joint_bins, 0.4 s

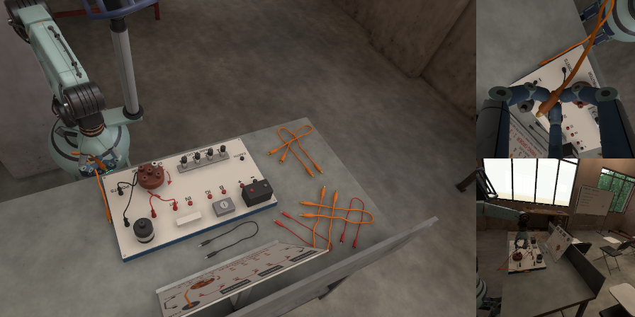R joints -12 -15 106 -7 79 -107, 321 40 241, -1 -8 -100, -50 86 -6, 13, tips 0 -18 132, 12 7 132, -11 6 131. Torso joints 128. Base. Camera 979 92 1047, -52 33 -79, 43 90 10

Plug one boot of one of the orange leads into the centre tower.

90 146 111 131 140 89 1 128 128 128 128 128 128 128 128 128 128 128 128 128
